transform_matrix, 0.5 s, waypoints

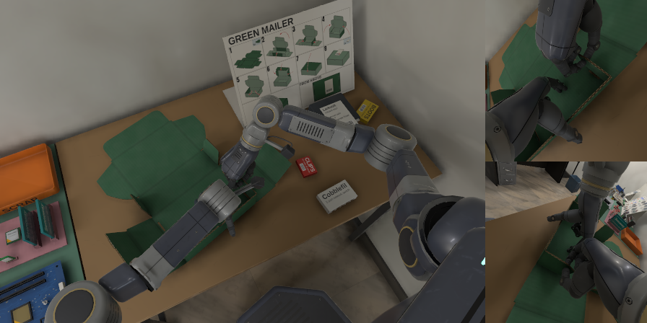R 484 -120 48, -8 0 -100, -2 100 0, 0, tips 17 36 106, 19 51 108, 7 45 62, -10 43 56, -22 42 51. L 446 -24 33, -30 6 -95, -94 17 31, 96, tips 14 14 122, 24 -100 125, 7 -103 123, -10 -40 66, -22 -40 59. Base. Camera 186 112 883, 37 -30 -88, -63 -77 -1
right matrix: -0.997 -0.020 -0.080 0.484 -0.020 1.000 0.002 -0.120 0.080 0.004 -0.997 0.048; gripper: 0.000; thumb: 0.017 0.036 0.106; index: 0.019 0.051 0.108; middle: 0.007 0.045 0.062; ring: -0.010 0.043 0.056; little: -0.022 0.042 0.051
left matrix: -0.183 -0.935 -0.303 0.446 -0.983 0.175 0.055 -0.024 0.001 0.308 -0.951 0.033; gripper: 0.096; thumb: 0.014 0.014 0.122; index: 0.024 -0.100 0.125; middle: 0.007 -0.103 0.123; ring: -0.010 -0.040 0.066; little: -0.022 -0.040 0.059
base: 0.000 0.000 0.000

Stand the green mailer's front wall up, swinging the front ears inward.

right matrix: -0.998 -0.045 -0.042 0.501 -0.045 0.999 0.001 -0.125 0.042 0.003 -0.999 0.075; gripper: 0.019; thumb: 0.017 0.024 0.106; index: 0.017 0.070 0.108; middle: 0.007 0.045 0.069; ring: -0.010 0.041 0.061; little: -0.021 0.040 0.056
left matrix: -0.161 -0.928 -0.336 0.448 -0.987 0.151 0.055 -0.026 0.000 0.340 -0.940 0.025; gripper: 0.075; thumb: 0.015 -0.003 0.127; index: 0.023 -0.094 0.127; middle: 0.006 -0.097 0.126; ring: -0.010 -0.040 0.061; little: -0.020 -0.040 0.056
